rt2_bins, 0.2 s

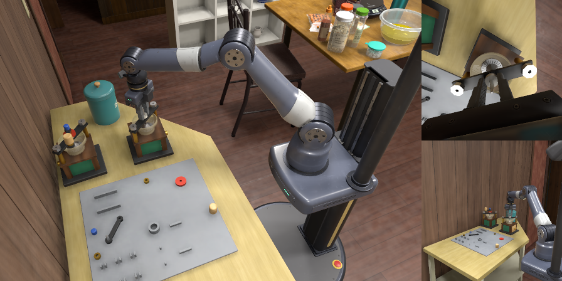R 581 -304 175, 1 0 -100, -68 -74 0, 24. Base. Camera 645 656 977, -22 -67 -71, -95 33 -1

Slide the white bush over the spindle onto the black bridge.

0 128 128 125 128 128 128 255 128 128 128
